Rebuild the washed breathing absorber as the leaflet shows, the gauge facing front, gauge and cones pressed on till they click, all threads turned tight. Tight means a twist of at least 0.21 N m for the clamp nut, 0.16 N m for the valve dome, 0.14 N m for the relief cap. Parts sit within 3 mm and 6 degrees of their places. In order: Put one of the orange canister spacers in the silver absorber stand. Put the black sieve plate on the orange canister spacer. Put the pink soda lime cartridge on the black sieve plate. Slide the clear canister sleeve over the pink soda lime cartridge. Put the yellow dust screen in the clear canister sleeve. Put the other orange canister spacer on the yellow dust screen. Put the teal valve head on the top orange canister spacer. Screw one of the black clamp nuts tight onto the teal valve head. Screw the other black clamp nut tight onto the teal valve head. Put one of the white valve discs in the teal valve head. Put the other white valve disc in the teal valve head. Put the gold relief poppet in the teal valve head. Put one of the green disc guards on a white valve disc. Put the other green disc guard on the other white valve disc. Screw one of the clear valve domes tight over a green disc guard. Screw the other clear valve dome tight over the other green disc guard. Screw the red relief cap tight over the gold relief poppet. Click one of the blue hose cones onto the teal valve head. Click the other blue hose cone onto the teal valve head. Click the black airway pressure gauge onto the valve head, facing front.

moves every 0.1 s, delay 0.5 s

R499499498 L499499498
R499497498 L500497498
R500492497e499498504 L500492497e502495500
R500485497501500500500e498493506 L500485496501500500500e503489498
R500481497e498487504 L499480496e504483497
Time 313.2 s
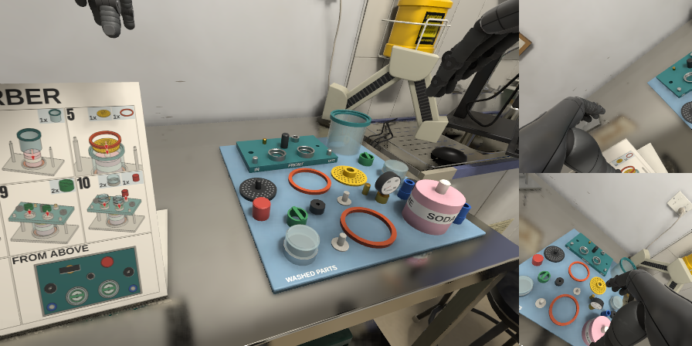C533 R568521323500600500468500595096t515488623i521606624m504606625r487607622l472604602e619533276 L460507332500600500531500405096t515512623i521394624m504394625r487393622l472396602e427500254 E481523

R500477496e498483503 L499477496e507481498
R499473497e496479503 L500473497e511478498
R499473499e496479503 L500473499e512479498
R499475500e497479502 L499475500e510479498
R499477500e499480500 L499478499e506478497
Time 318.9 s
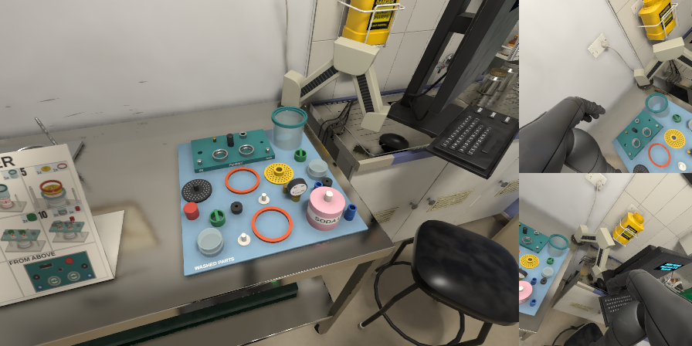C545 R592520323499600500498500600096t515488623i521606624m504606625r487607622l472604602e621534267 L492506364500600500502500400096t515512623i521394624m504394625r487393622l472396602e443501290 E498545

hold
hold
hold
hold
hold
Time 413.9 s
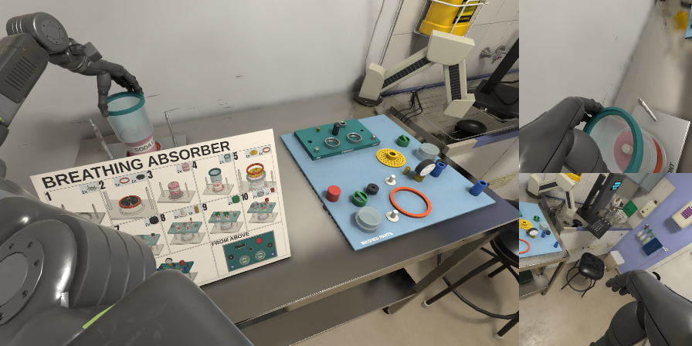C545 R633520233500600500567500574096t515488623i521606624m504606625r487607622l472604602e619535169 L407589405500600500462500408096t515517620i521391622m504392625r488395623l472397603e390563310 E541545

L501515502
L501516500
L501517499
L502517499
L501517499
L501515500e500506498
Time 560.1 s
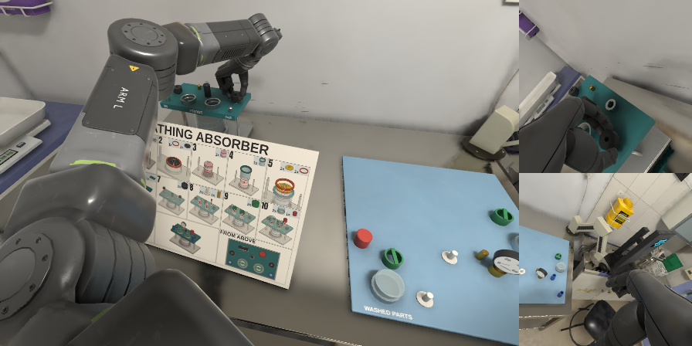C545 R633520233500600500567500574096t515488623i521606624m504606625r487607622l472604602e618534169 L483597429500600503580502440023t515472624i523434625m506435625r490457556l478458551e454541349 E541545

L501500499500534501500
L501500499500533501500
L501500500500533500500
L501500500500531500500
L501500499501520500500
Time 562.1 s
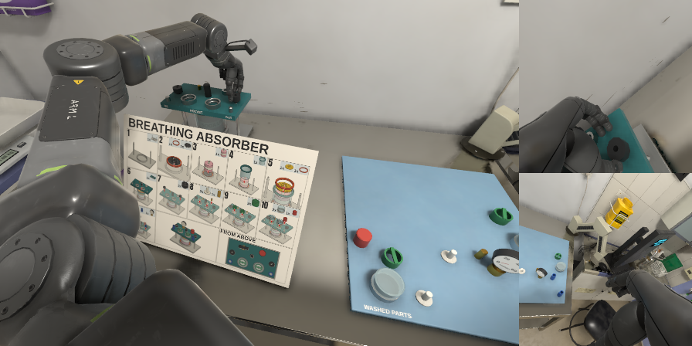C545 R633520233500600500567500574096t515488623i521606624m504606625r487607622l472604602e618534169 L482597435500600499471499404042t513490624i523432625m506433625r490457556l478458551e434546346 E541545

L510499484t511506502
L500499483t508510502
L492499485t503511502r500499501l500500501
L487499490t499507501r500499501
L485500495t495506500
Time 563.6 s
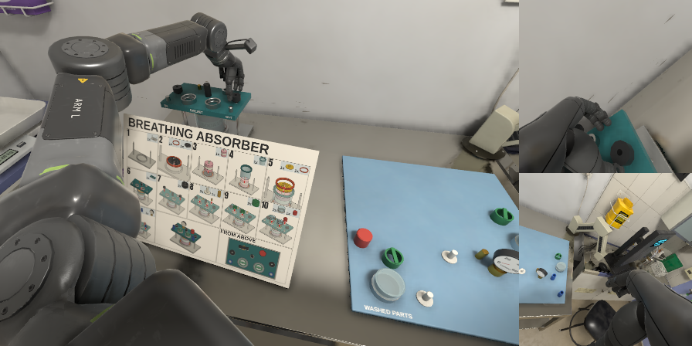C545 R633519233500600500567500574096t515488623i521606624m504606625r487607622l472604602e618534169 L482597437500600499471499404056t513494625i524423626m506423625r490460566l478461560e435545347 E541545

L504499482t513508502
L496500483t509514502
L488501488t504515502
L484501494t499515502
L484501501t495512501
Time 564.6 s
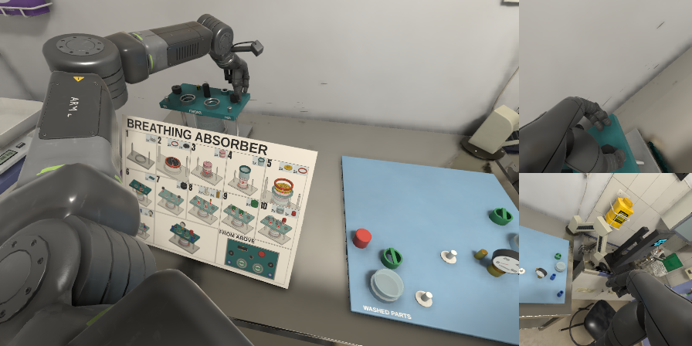C545 R633520232500600500567500574096t515488623i521606624m504606625r487607622l472604602e618534169 L485597433500600500471500404045t525483624i524423626m506423625r490460566l478461560e432544345 E541545

L516499506t499483500
L518498499t505482500
L517498492t511484500
L514498486t516489501
L508499483t517499502
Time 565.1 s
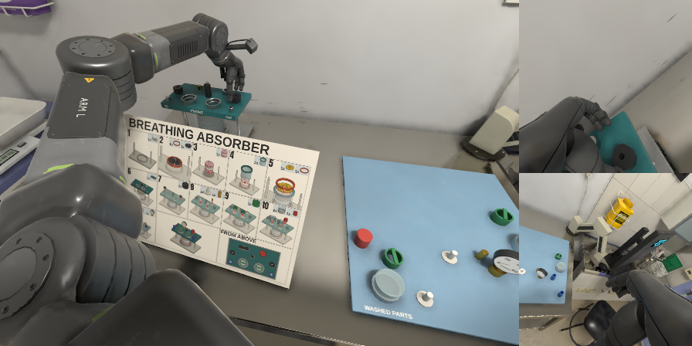C545 R633520233500600500567500574096t515488623i521606624m504606625r487607622l472604602e618534169 L482598438500600499471499404061t512499624i524423626m506423625r490460566l478461560e438546347 E541545

L499500482t516509503
L489501487t510515503e484497494
L485501491t504516503
L486502488t498516502
L489503485t495513501
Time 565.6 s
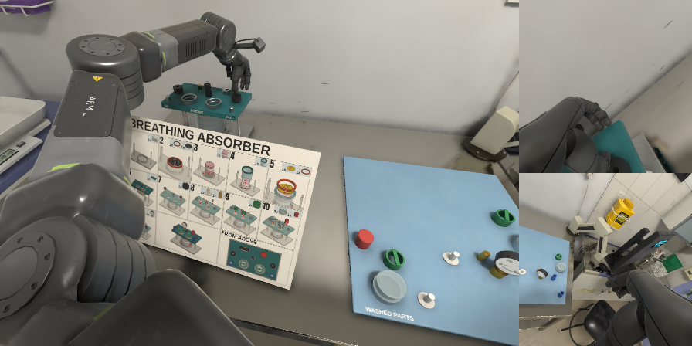C545 R633520232500600500567500574096t515488623i521606624m504606625r487607622l472604602e619534168 L488597437500600500470500405031t506469621i524423626m506423625r490460566l478461560e440545347 E541545

L494501489t492506500
Lt493499500
Lt494496500
hold
hold
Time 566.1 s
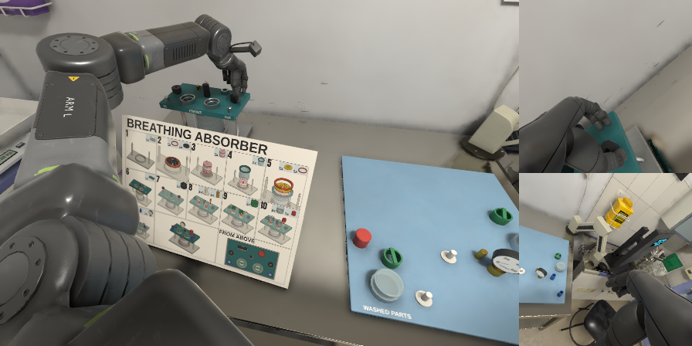C545 R633520232500600500567500574096t515488623i521606624m504606625r487607622l472604602e618534169 L484598431500600500471500404045t525482625i524423626m506423625r490460566l478461560e430544344 E541545

hold
L500499499t500499500
hold
L501499499
hold
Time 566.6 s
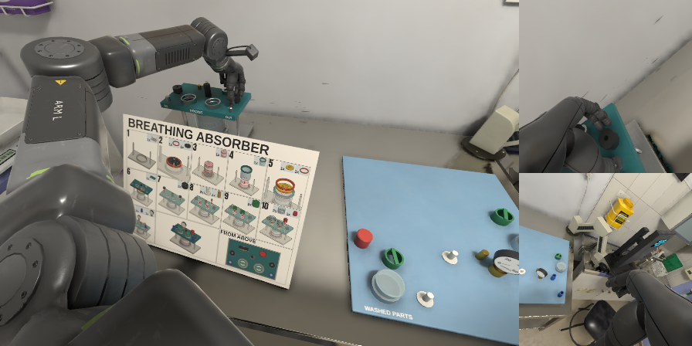C545 R633520233500600500567500574096t515488623i521606624m504606625r487607622l472604602e618534169 L483598428500600500471500404047t515485625i524423626m506423625r490460566l478461560e427545343 E541545

hold
hold
L502498507
L503497515
L500497515
L494498512
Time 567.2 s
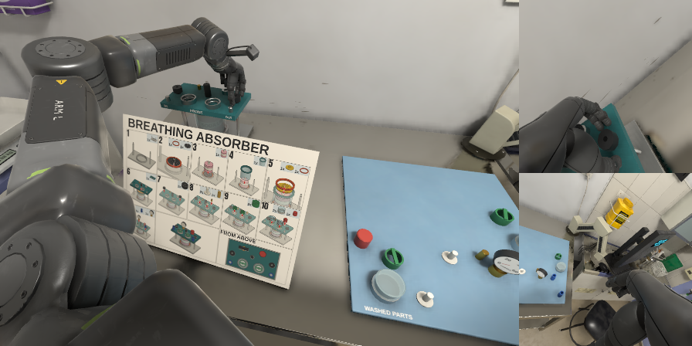C545 R633520233500600500567500574096t515488623i521606624m504606625r487607622l472604602e618534169 L483598428500600500471500404046t515484625i524423626m506423625r490460566l478461560e427545343 E541545

L494498513501499500500t499492499
L498499516t498489499
L506499515t499486499
L512499512500499500500t502484499
L517499505t506485499
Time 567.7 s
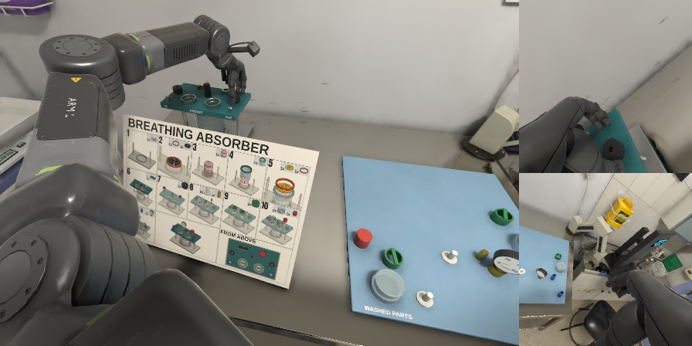C545 R633520233500600500567500574096t515488623i521606624m504606625r487607622l472604602e618534169 L483598433500600499471499404054t517491625i524423626m506423625r490460566l478461560e432545345 E541545

L518498498500499500500t509489500
L515499490t511497500
L509499485501498500500t509503501
L500498484t505505501
L493498484t501507501e482495494
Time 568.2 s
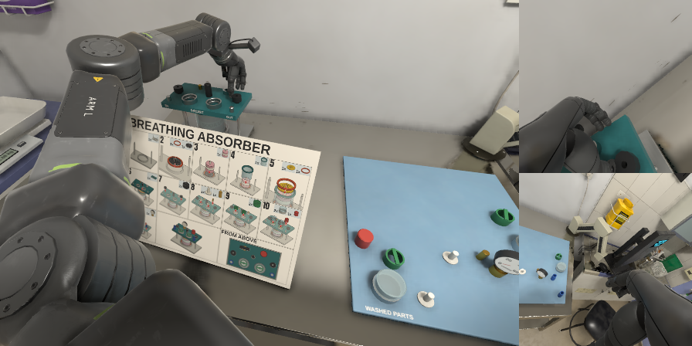C545 R633519233500600500567500574096t515488623i521606624m504606625r487607622l472604602e619534169 L484598440500600499472499404045t508483623i524423626m506423625r490460566l478461560e440545347 E541545

L488499489500499500500t497507501
L485500495t494509501
L484501501499499500500t492508501
L485501507t490505500
L488501513500499500500t488500500
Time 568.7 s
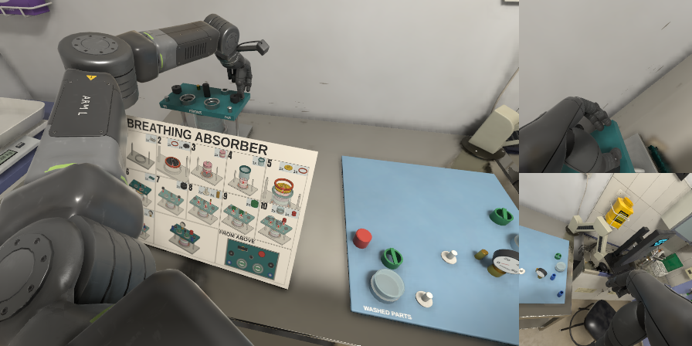C545 R633520233500600500567500574096t515488623i521606624m504606625r487607622l472604602e618534169 L488597435500600500474500403038t521476623i524423626m506423625r490460566l478461560e437544347 E541545

L494500517t488494500
L503500516t492489500
L511500514500499500500t498487500
L519499511t503487500
L524498506t507489500
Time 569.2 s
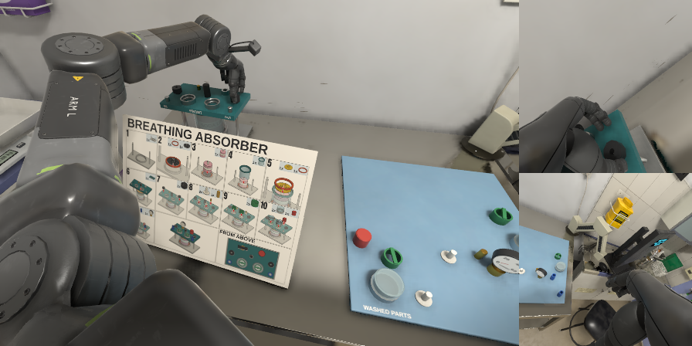C545 R633520233500600500567500574096t515488623i521606624m504606625r487607622l472604602e618534169 L482598434500600499476499403055t519493625i524423626m506423625r490460566l478461560e433544346 E541545

L522498493t511493500
L515498481501499501500t508500500
L501498474501498500500t504504500e475490492
L490498474t501505501
L481499481
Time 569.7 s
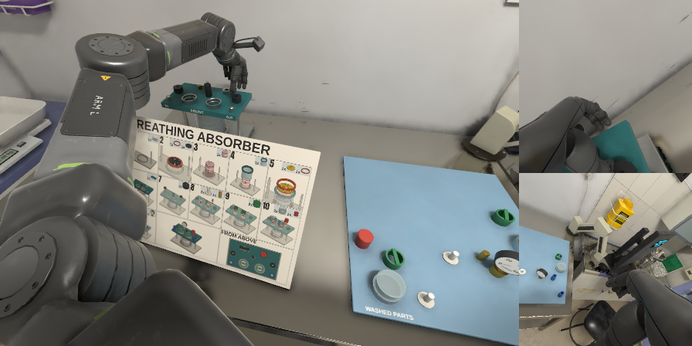C545 R633519233500600500567500574096t515488623i521606624m504606625r487607622l472604602e618534168 L486598441500600499477499403043t505481624i524423626m506423625r490460566l478461560e443545348 E541545

L479500489499499500500t500502500
L486501493t500501500
L495501494
L499500496
hold
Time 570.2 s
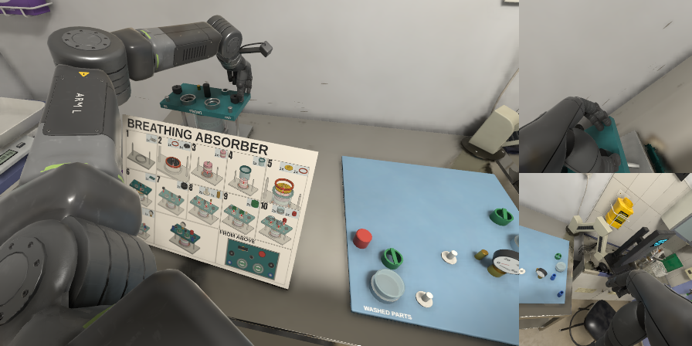C545 R633520232500600500567500574096t515488623i521606624m504606625r487607622l472604602e618534169 L488598431500600500479500402044t515482624i524423626m506423625r490460566l478461560e435542346 E541545

hold
L500499499
L500499499500497500500t500498500i500502500m500503500
L500499499500482500500t501495499i500503499m500502499
L501499499500466500500t500498500i500502500m500502500
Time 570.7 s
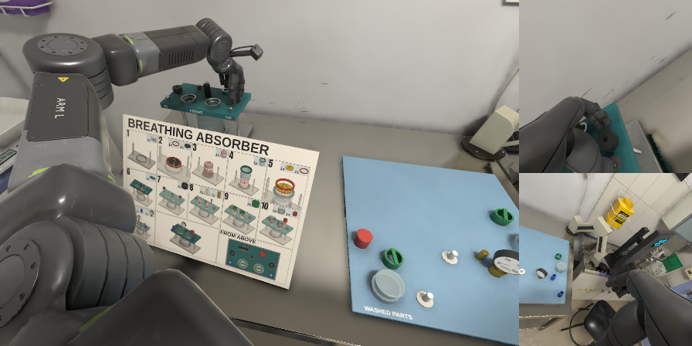C545 R633520233500600500567500574096t515488623i521606624m504606625r487607622l472604602e618534169 L483599428500600500480500402046t515484625i524423626m506423625r490460566l478461560e428544343 E541545

L501499500501458501500t500495500i500503500m500502500r500500499
L501499500501456501500t500501500i500500501m500500501r500499500
L501498500500456501500t500501500
L500499499500456500500i500499500
L500499499500456500500
L500499500500460501500r500501500
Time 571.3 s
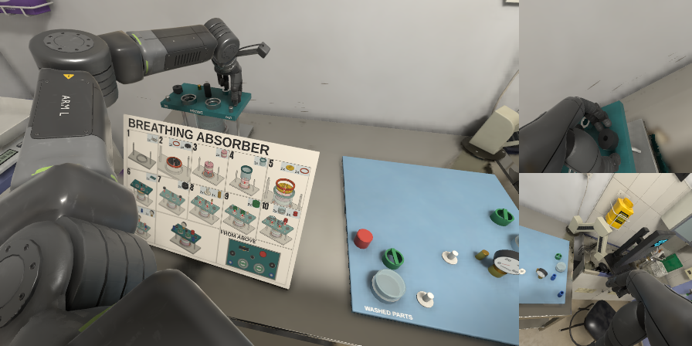C545 R633520233500600500567500574096t515488623i521606624m504606625r487607622l472604602e618534169 L483599428501600499505499400040t515480624i524425625m506425625r490460566l478461560e432542344 E541545

L501499499500475501500
L500499498500490500500
hold
hold
L499499500500501500500
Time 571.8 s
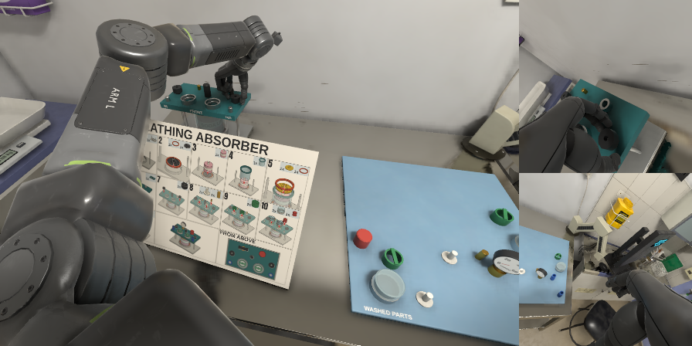C545 R633520233500600500567500574096t515488623i521606624m504606625r487607622l472604602e618534169 L483599428500600500577500436041t515481624i524426626m506425626r490459566l478461560e454542349 E541545

L500499500
L500499500t500495500i500506500m500506500
L498499500
Lt500495500i500506500m500506500
L498498499t500496500i500506500m500506500
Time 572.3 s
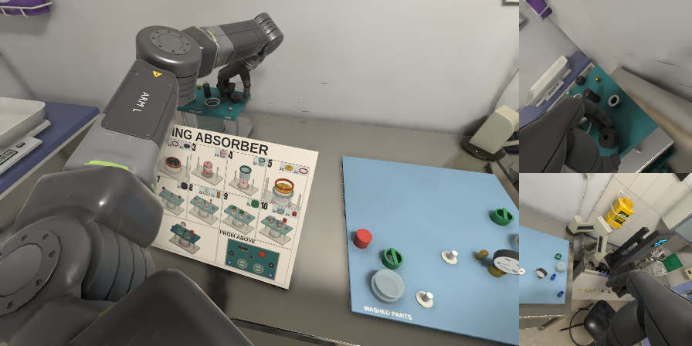C545 R633520232500600500567500574096t515488623i521606624m504606625r487607622l472604602e618534168 L483599428500600500589500455041t515481624i524425626m506425626r490460566l478461560e463544350 E541545

L499498499500501500500t500496500i500506500m500506500
Lt500496500i500504500m500501499
L500499499500508500500t500501500m500502499
L500499499500522500500t501485496i499509497m500509496r500499499l500500499e470490497
L499498498500532499500t503471489i497517494m499517493r500500497l501500497
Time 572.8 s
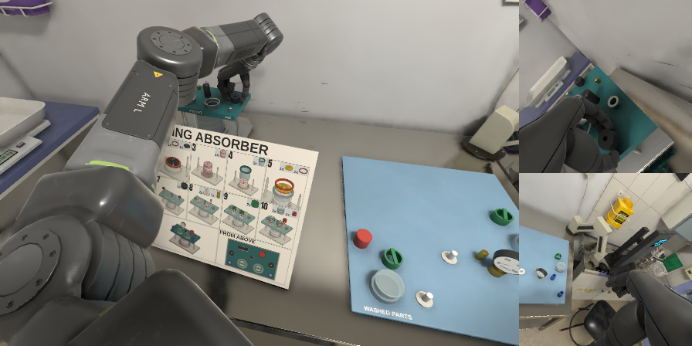C545 R633520233500600500567500574096t515488623i521606624m504606625r487607622l472604602e618534169 L483599429500600500589500454031t515476624i524431626m506430626r490460566l478461560e463544350 E541545

L499498498500534499500t504460481i497521491m499521490
L499498498500534500500t503462482m499520491r500500497l501499497
L499498498500535500500t502462482i497521492m500520491r500500497l501499497
L499498499500535499500r500500497
L499498499500534499500r500500497l500500498e471505491
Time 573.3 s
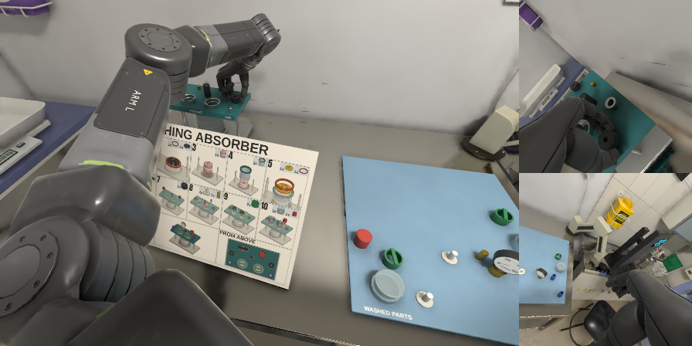C545 R633520233500600500567500574096t515488623i521606624m504606625r487607622l472604602e618534168 L483599429499600500581500441024t515474624i524435626m506434625r490460566l478461560e457542349 E541545

L499498499500534500500
L499498499500535500500r500499497l500500498
L498498499500535499500
L498498499500535499500
L498498500500535499500r499499498l500499499
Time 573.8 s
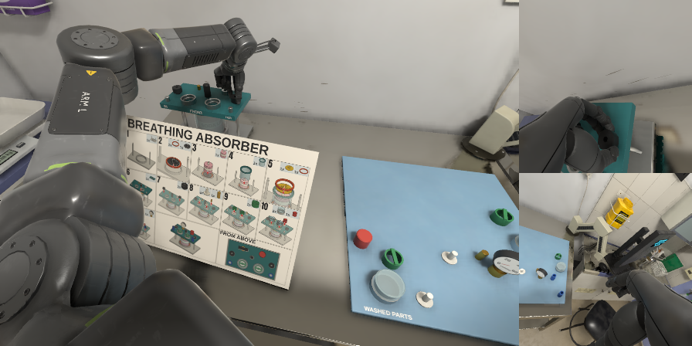C545 R633520232500600500567500574096t515488623i521606624m504606625r487607622l472604602e618534168 L483599429500600499529499404020t517471624i525437625m506435625r490460561l479460555e437543346 E541545

L499498500500534500500e503505502
L499498500500534500500
L499498500500535499500t501462482r500498499l500499499
L499498500500528499500
L499498500500514499500
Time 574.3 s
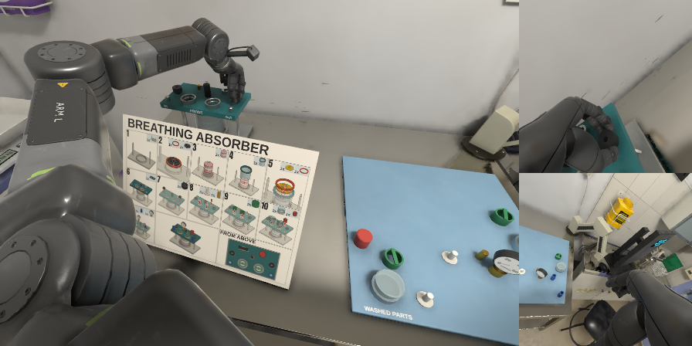C545 R633520233500600500567500574096t515488623i521606624m504606625r487607622l472604602e618534168 L483599428500600499465499406020t517471624i525437625m506435625r490459558l479460552e427546343 E541545

hold
hold
Lt500470488i496516494m499515494
L499498500500499500500t500489497i499505498m500506498
Lt500501500i500499500m500499500
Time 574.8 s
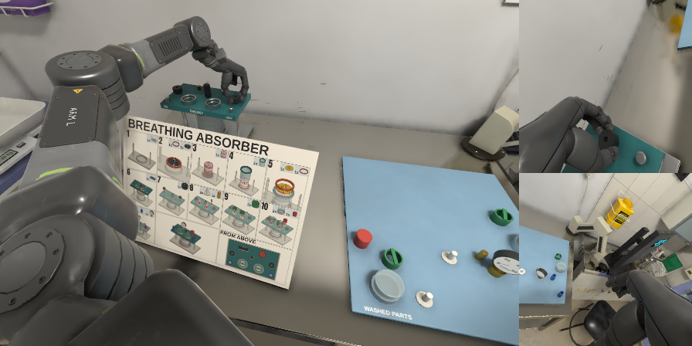C545 R633520233500600500567500574096t515488623i521606624m504606625r487607622l472604602e618534168 L483599429500600500419500442020t517472624i525437625m506435625r490457556l478458551e432550346 E541545

L499498500500496501500t500501500
L499499500499482501500t500501500i500499500m500498500
L499499499500469500500t500501500i500498500m500498500e483489492
L499499499500463500500t500505500i500494500m500495500r500501501l500501501
L500498498500461500500t499509500i499490500m500491500r500501502
L501499499500460500500t498507500i498490499m500494500r500502506l501502505
